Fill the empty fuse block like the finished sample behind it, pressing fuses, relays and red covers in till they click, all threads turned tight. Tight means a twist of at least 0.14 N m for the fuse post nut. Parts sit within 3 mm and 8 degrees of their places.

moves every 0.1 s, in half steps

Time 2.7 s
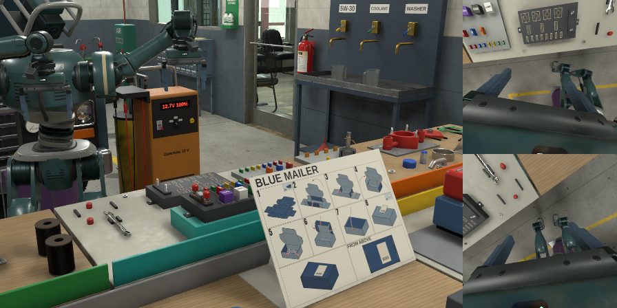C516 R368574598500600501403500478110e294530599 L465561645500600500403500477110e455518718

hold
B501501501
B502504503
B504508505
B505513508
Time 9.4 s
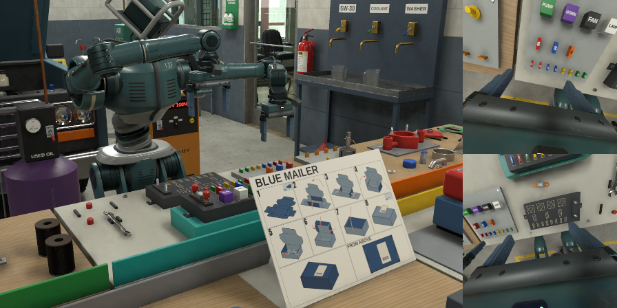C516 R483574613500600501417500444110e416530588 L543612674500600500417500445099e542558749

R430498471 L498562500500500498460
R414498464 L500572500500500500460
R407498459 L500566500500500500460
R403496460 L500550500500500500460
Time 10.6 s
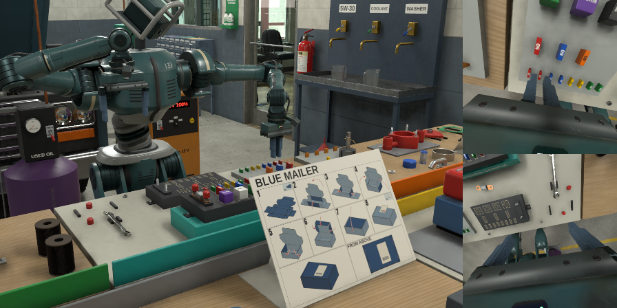C516 R426572590500600501416501445110e356539578 L543628674500600500417500445014e543560748

R407498459e407520531
R405498460
R407500461498502500500
R409504461
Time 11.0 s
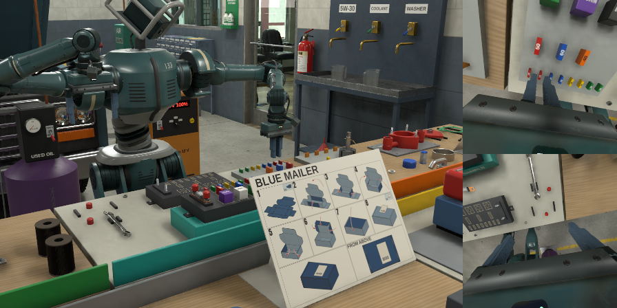C516 R406572581500600500416500445110e337544586 L543628674500600500417500445014e543560748

R428510469
R450514478
R475510489
hold
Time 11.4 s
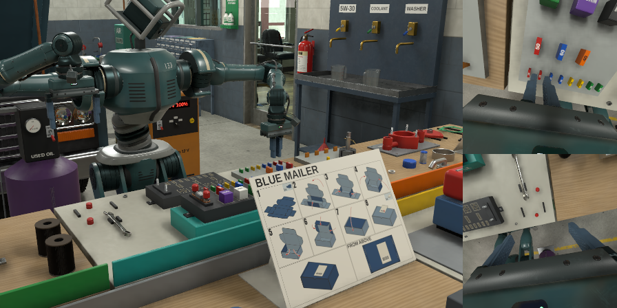C516 R394574576500600500416500446110e328549592 L543628674501600500417500445014e543560748

R500500500
hold
L500504500
L498522500
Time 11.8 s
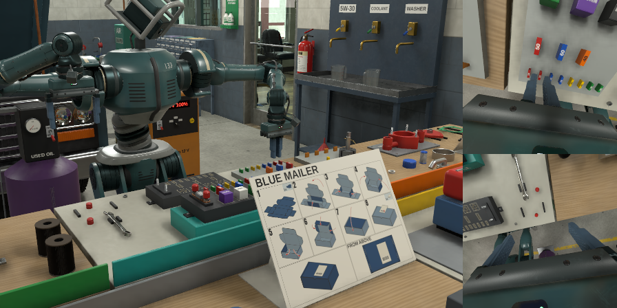C516 R394574577500600500416500446110e328549592 L543629674501600500417501445014e543560748

L497540503
L497536503
L500520502
L500508500
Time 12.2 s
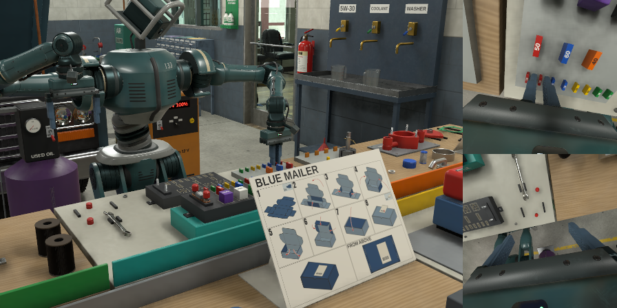C516 R394574577500600500416500446110e328549592 L543635675500600500417501445014e543562748

hold
L500500500
L500500500500502500486
hold
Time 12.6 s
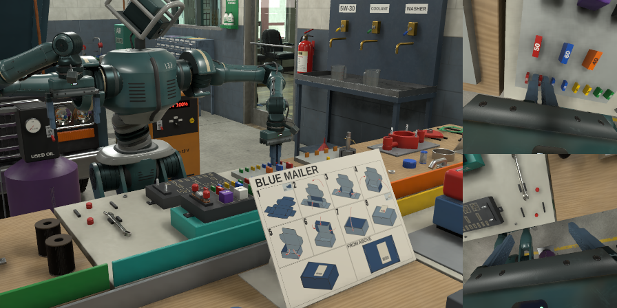C516 R394574577500600500416500446110e328549592 L543635675501600500416500445005e543562747

L500500500500500500500
hold
hold
hold
L500484500
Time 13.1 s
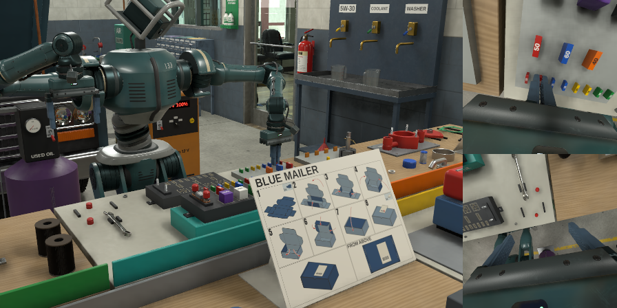C516 R394574577500600500416500446110e328549592 L543635675501600500416500445004e543562747

L495468497
L474460483e508492488
L450462468
L428470453
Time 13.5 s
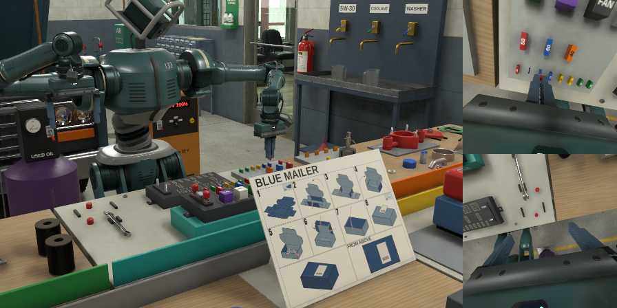C516 R394574577500600500416500446110e328548592 L537628671501600500416501445004e544561745

L414482443
L410486438
L410490438e519518401
L411492440e511518395
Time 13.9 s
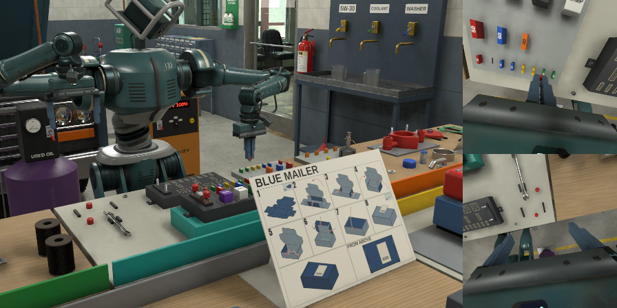C516 R394574577500600500416500446110e328548592 L516624657501600500416501445004e549565727

L409494440e503516387
L408496439
L408496439
L408498439
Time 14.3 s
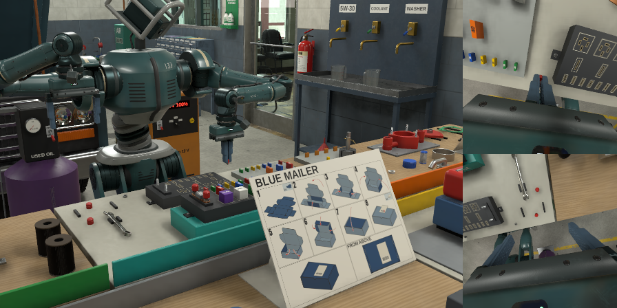C516 R394574577500600500416500446110e328549592 L496623643501600500416501445004e548569701

L408498439
L409500440
L409502440e448504395
L411502440e441504402
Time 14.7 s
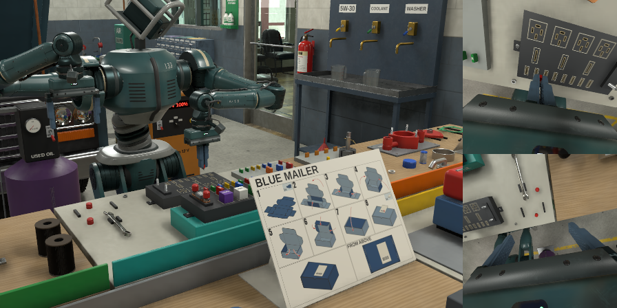C516 R394574577500600500416500446110e328549592 L477623630501600501416501445004e539572677

L408502439e435508410
L409506440e428510418
L414508443e427508428
L430512452e437508446
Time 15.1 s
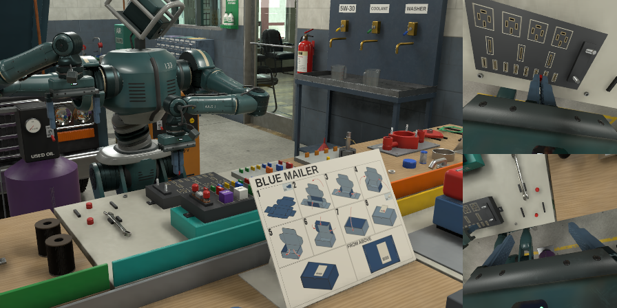C516 R394574576500600500416500446110e328549592 L458625618501600501416501445004e523573659

L447514465e453506463
R500500500 L473510481
hold
hold
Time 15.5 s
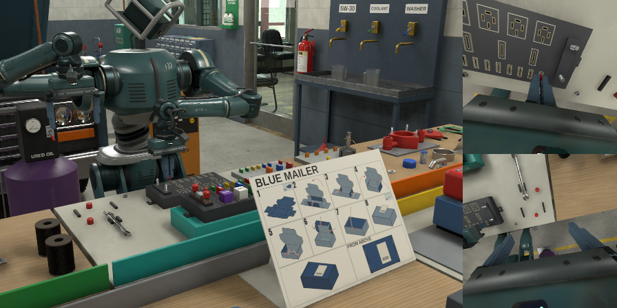C516 R394574576500600500416500446110e328549592 L453626614501600500416501445004e516574653

L500500500
hold
L496506501
L495510503
